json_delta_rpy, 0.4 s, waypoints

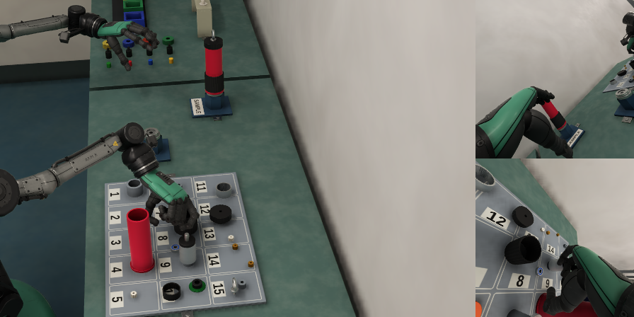R 411 -434 57, -28 -26 -93, 69 -72 -1, 30, tips 16 16 107, 16 79 108, 6 43 74, -10 40 66, -21 39 60. L 620 165 154, 39 -60 -70, -39 59 -71, 96, tips 15 12 123, 21 -106 124, 4 -106 125, -12 -107 122, -28 -104 102. Base. Camera -124 -1665 1184, 41 71 -58, 86 -50 0

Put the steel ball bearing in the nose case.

{"right": {"position": {"x": 2.1, "y": -2.9, "z": -56.1}, "rotation": {"roll": -0.8, "pitch": 0.5, "yaw": 0.0}, "thumb": {"thumb_x": 0.1, "thumb_y": -0.2, "thumb_z": 0.0}, "index": {"index_x": 0.0, "index_y": 0.1, "index_z": -0.4}, "middle": {"middle_x": 0.0, "middle_y": 0.0, "middle_z": 0.1}, "little": {"little_x": 0.3, "little_y": 0.0, "little_z": 0.1}}, "left": {"position": {"x": 0.0, "y": 0.1, "z": -0.1}}, "base": {"forward": 0.0, "left": 0.1, "turn_left": 0.0}}
